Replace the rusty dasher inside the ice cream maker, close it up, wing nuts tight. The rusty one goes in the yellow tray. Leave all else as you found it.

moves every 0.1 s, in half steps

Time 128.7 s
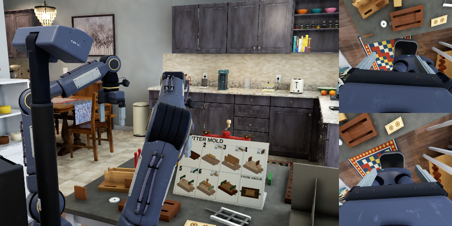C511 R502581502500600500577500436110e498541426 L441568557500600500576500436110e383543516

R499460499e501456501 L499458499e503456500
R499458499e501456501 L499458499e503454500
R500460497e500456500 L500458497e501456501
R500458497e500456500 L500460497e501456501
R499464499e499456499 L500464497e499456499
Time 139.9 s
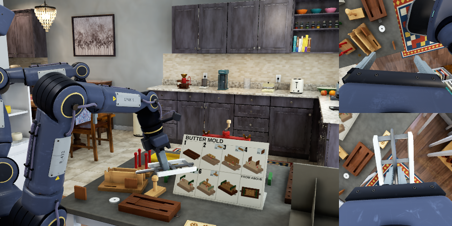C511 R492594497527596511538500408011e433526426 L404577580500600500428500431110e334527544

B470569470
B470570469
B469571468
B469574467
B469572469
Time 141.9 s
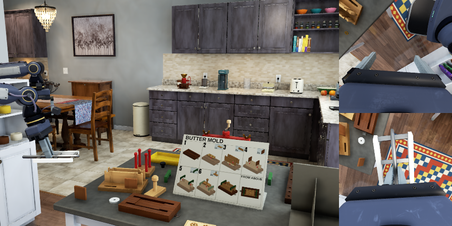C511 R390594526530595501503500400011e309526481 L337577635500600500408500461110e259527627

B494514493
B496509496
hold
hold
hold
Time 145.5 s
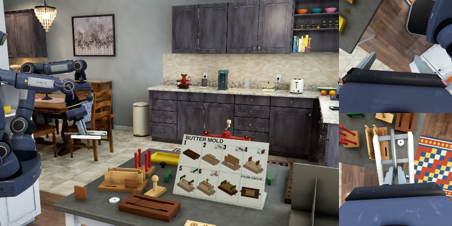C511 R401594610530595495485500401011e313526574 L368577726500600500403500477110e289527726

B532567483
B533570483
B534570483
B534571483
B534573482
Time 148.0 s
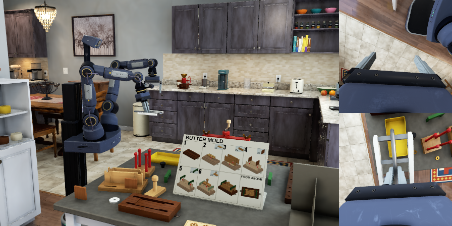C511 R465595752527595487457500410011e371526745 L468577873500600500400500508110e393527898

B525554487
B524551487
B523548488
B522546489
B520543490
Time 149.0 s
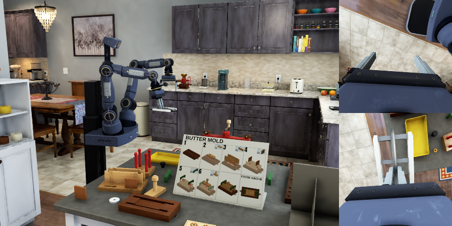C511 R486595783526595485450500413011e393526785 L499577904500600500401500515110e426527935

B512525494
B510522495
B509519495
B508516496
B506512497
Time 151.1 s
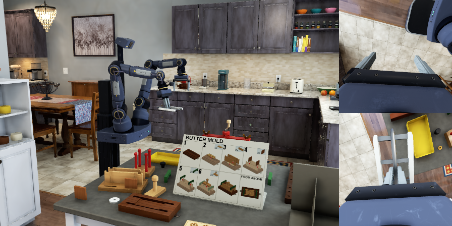C511 R497595787523595482438500421011e407526803 L527577905500600500404500529110e461527947

B537530451
B541533447
B545536442
B548538438
B551540434
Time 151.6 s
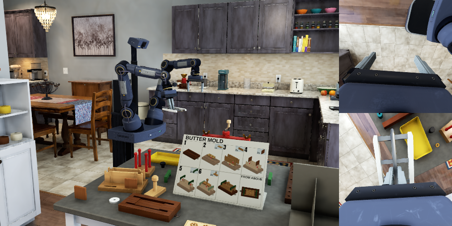C511 R504595780519595477424500435011e418526812 L555577890500600500411500546110e499527944

B554542430
B556544428
B559545425
B560546423
B560546423
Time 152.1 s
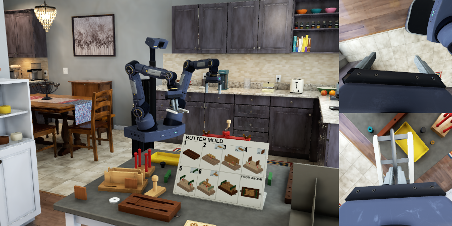C511 R510595768513595473410500456011e435526821 L588577861500600500426500567110e547527927

B562548420
B562548421
B564549418
B564549419
B563548420
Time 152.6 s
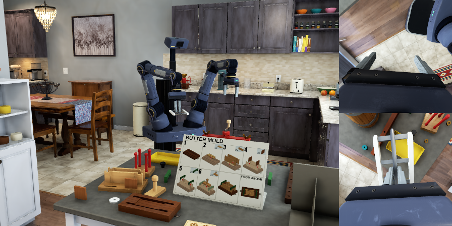C511 R513595753505595471401500483011e456526826 L614577821500600500448500586110e593527896

B562548420
B562547421
B561547423
B560546424
B556544427
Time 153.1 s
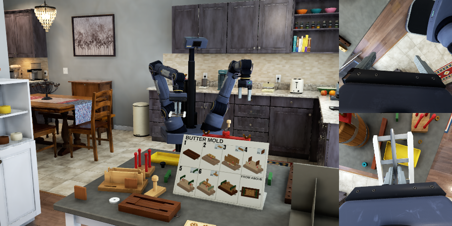C511 R512595738497596471401500510011e477526824 L627577776500600500473500596110e628527854

B555543429
B551540434
B549539437
B546537440
B542534445
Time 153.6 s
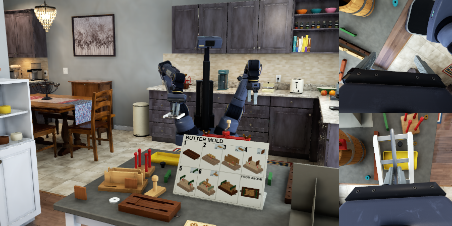C511 R508595727490595472406500533011e494526818 L629577737500600500497500600110e648527813

B539531449
B536529454
B531525460
B528523463
B523520469
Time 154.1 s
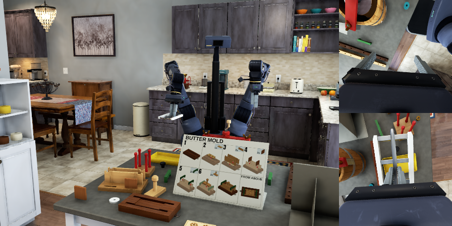C511 R503595720486595474412500548011e504526812 L624577710500600500513500599110e655527782

B518516475
B515512480
B510509486
B506505492
hold
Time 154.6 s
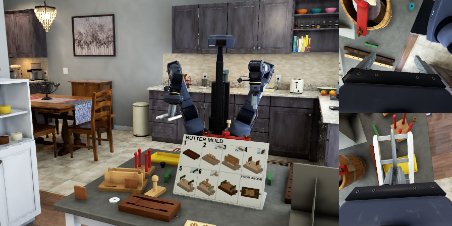C511 R501595717484596475416500554011e508526810 L621577700500600500519500598110e657527770

hold
hold
hold
hold
R499472510
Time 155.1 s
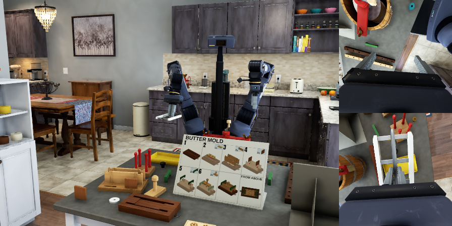C511 R501595717484595475416500554011e508526809 L621577700500600500519500598110e657527770

R494454522500494500500
R489474542500468500500
R483516560500438500500
R477550576500420500500
R476564586500412500500
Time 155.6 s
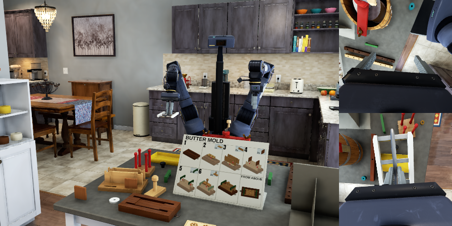C511 R498594729494596471402500520011e507527823 L621577700500600500519500598110e657527770

R475572593500410500500
R475574596499408501500
R475574596499410501500
R474576598500410500500
R475578593501410501500
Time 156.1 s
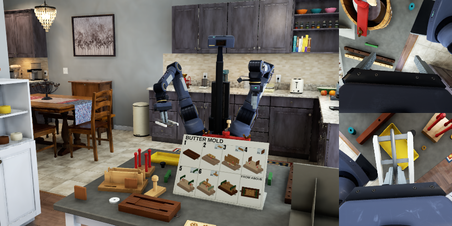C511 R491614752517595475417500444011e508529835 L621577700500600500519500598110e657527770

R478582588500412503500
R481592572500428503500
R485602556500448500500
R489612536500470500500
R494618519
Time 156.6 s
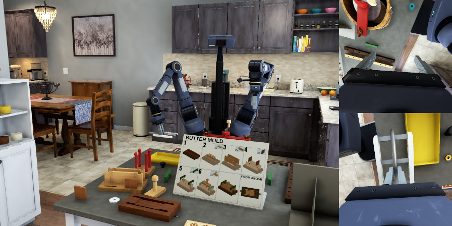C511 R487636768528595487457500410011e507527817 L621577700500600500519500598110e657527770

R498620509
R499616504e450542364
R499592504e450546404
R500562503499500501500
R501538501
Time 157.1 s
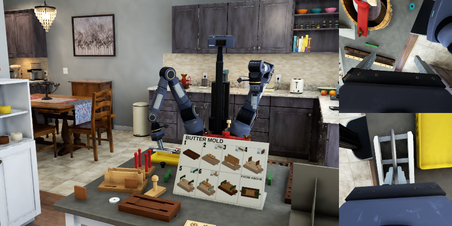C511 R486665770527595488459500409011e496535788 L621577700500600500519500598110e657527770

R501526501
R500512500
hold
hold
R501498501
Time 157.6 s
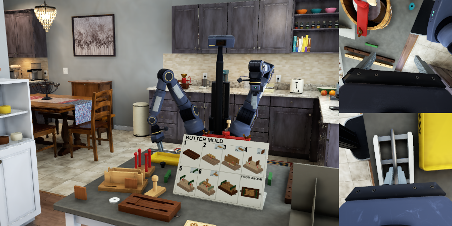C511 R487668770527595488459500409011e493538786 L621577700500600500519500598110e657527770

hold
R501498501
hold
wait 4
R501498501499500501533 L500498503500500500460
R501500501500500500500 L500498503500500500460
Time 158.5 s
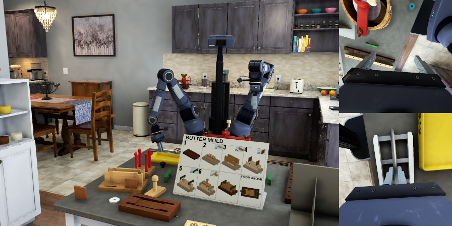C511 R487668770527596488459500409011e493537786 L621577700500600500519500598110e657527770

L501500501500500500460
L501500501500500500460
L501500501500500500460
L502498504500500500468
hold
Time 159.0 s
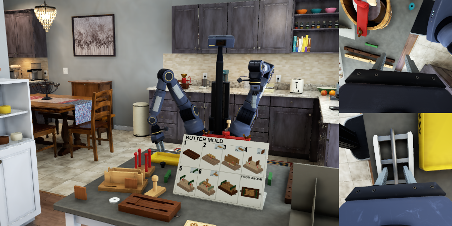C511 R487668770527595488459500409044e493537786 L621577700500600500519500598047e657527770

L501498501
hold
R501480501500504500500 L495506488
R500452500501508501500 L484516467500498500500
R501426496502522504500 L474526445
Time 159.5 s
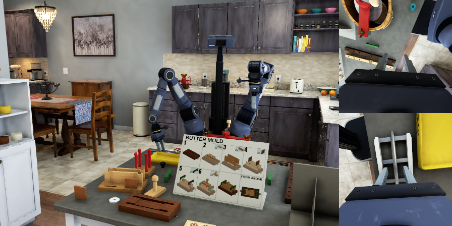C511 R487664770527596488457500410044e496535789 L619579697500600500519500598044e655527766

R504414490502540504500 L471532434500496500500
R508410485502552504500 L469534429
R513418482503552503500 L468532434499496501500
R516432479504546501500 L471528442
R517440478504542501500 L475524448
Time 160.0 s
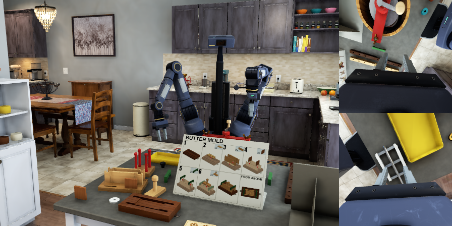C511 R489644766517597481426500433044e507526818 L612587680500600501516499599044e647531750

R520438472504548504500 L474524442499498499500
R529434462506558503500 L471528436499496499500
R534432453506566503500 L470530435
R545434441507572501500 L474526445499498501500
R554436431507578501500 L481518459499498501500
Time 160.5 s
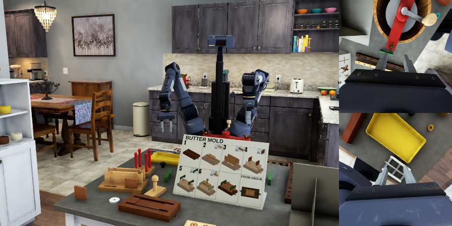C511 R495629757506598480404500471044e505530833 L605593666501600501514499599044e638539735

R563444424508578500500 L492510479
R566448417507576498500
R571456416506574497500 L501498501
R572460414507572495500
R572464414507570495500
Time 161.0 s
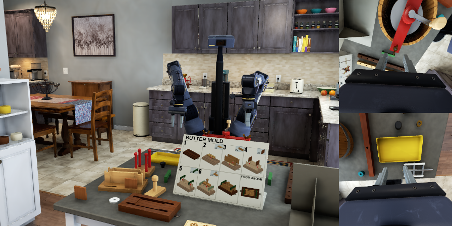C511 R512615734494599488409500542044e509526813 L603595662500600500513500599044e637540733

R572464411504568496500
R573464413504568496500
R573462413504568493500
R572464414504568493500
R572464414503568494500
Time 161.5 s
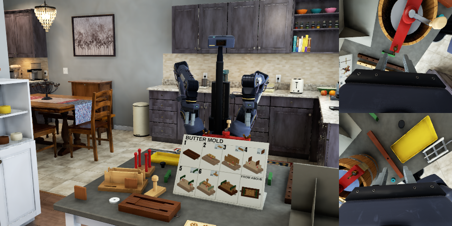C511 R531605711494600497449500586044e521526787 L603595662500600500513500599044e637540733

R573464413503568494500
R573464413501566493500
R565466422498560493500
R556470432498552493500
R540478453498538496500
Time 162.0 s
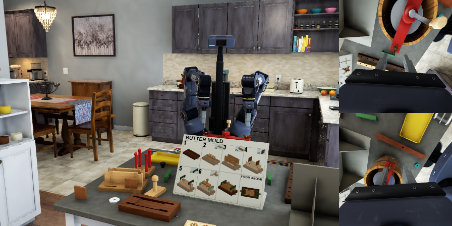C511 R548597690499600500502500600044e536534767 L603595662500600500513500599044e637540733

R524488470500524497500
R508494488499512499500
hold
R499498501
hold
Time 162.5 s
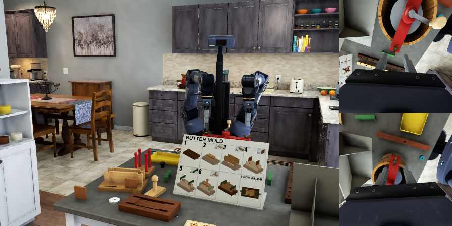C511 R551595685500600500513500599044e539537763 L603595662500600500513500599044e637540733

hold
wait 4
R499498504 L499496501
R499496504
hold
hold
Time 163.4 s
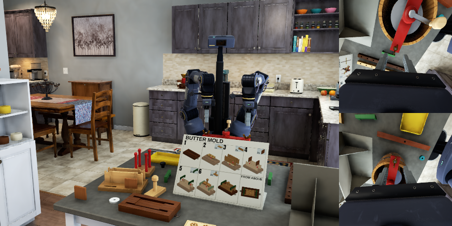C511 R551595686500600500513500599044e539537763 L603595661500600500513500599044e637540733

hold
R499528501500498500500 L500526503
R497556500500496500500 L500556503
R497570500 L500568503
R497562500500498500500 L500562503
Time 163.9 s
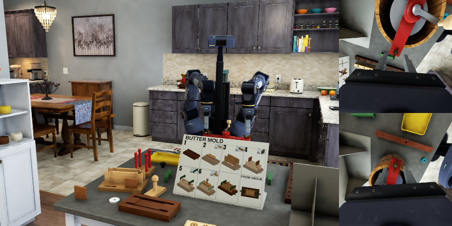C511 R551606685500600500511500599044e538538762 L603606662500600500513500599044e638541732

R499554501 L499552504
R500542503 L500542503
R500526503 L499524501
L499508501
hold
L499498504
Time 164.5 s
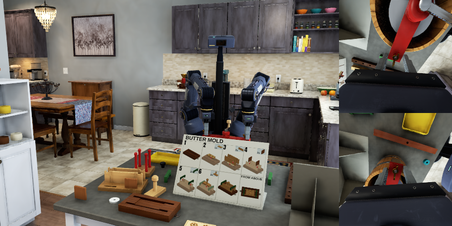C511 R551613685500600500511500599044e539539761 L603613662500600500513500599044e638542731

hold
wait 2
R500498503500500500460 L500498503500500500460
R500498503500500500460 L500498503500500500460
R500498503500500500460 L499498501500500500460
R499498501500500500465
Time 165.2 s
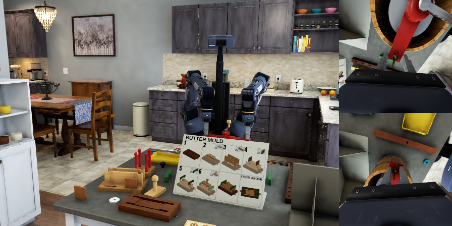C511 R551613685500600500511500599021e539539761 L603613662500600500513500599041e638542731

L499498501500500500460
hold
hold
hold
R497498503499474499500 L500498503500476500500
R499498504499428499500 L500498503500432500500
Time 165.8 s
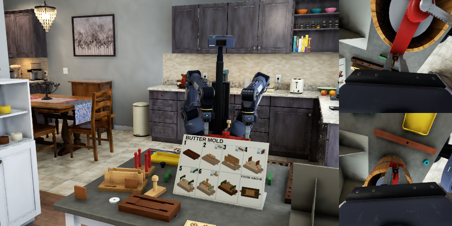C511 R551613685500600500505500600016e538539761 L603613662500600500507500600016e638542731

R499498504500392500500 L499498504500396500500
R499498504500378500500 L499498504500382500500
R499498504500378500500 L499498504501382499500
R499498504500376500500 L499498504501382499500
R499498504500378500500 L497498506500384500500
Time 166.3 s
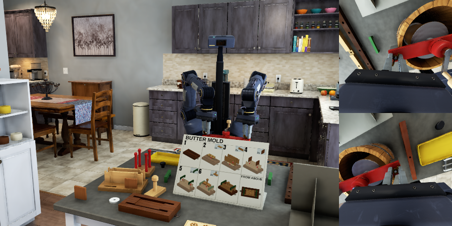C511 R551613685500600500417500556016e531540760 L603613662500600500421500562016e633540733

R499498504500378500500 L497498506500382500500
R499498504500376500500 L497498506500382500500
R499498504500376500500 L497498506501382499500
R497498506500376500500 L496498504500382500500
R496498504500378500500 L496498504500382500500
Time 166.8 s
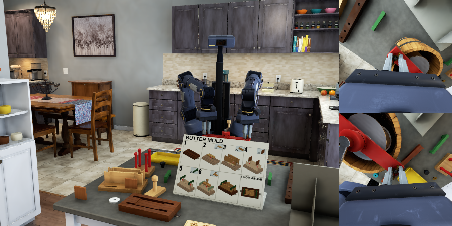C511 R551613685500600500412500453016e525542758 L603613662500600500407500463016e628538735

R496498504500378500500 L496498504501384501500
R496498504500376500500 L496498504501382501500
R496498504500376500500 L496498504500382500500
R496498504500376500500 L496498504500382500500
R496498504500374500500 L497498503500380500500
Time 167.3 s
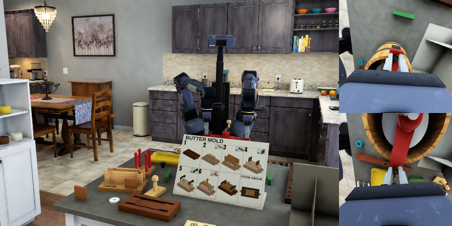C511 R552613685500600500501500400016e519544756 L603613662500600500484500401016e622538737

R496498504500376500500 L496498502500382500500
R496498504500378500500 L496498502500382500500
R496498504500378500500 L496498502500382500500
R497498503500378500500 L497498503500382500500
R497498503500376500500 L497498503500380500500
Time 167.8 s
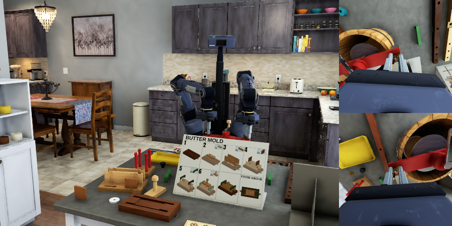C511 R551613685500600500588500453016e514548754 L603613662500600500577500436016e614538738

R497498503500374500500 L497498503500406500500
R497498503500378500500e477524487 L496498502500454500500
R497498503499402499500 L496498502500486500500
R497498503499450499500
R497498503500484500500
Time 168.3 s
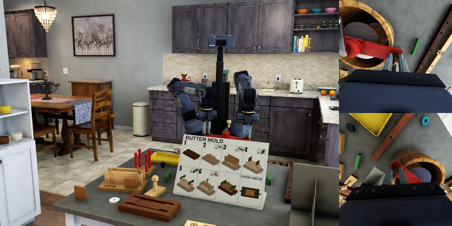C511 R551613685500600500593500537016e509552752 L603613662500600500597500475016e611539739

hold
hold
hold
R497498503500502500500 L499498501500500500500
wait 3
L499498501500500500500
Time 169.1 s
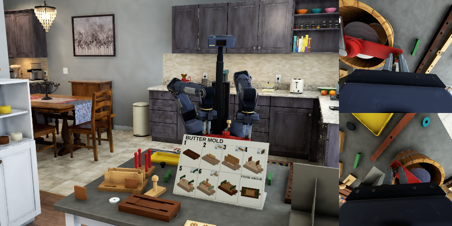C511 R551613685500600500592500540016e509552752 L603613662500600500597500476016e611539738

hold
hold
hold
R497498503500502500535 L499498501500502500535
hold
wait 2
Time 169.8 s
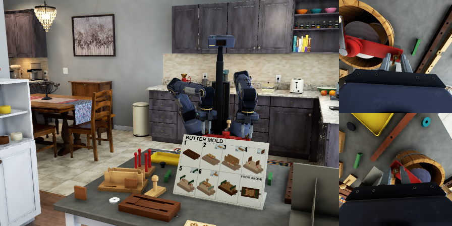C511 R551613685500600500592500539031e509552752 L603613661500600500597500476036e611539738

hold
hold
hold
hold
R500500503500512500500 L500498503500512500500
R500500503500554500500 L500498503499556501500
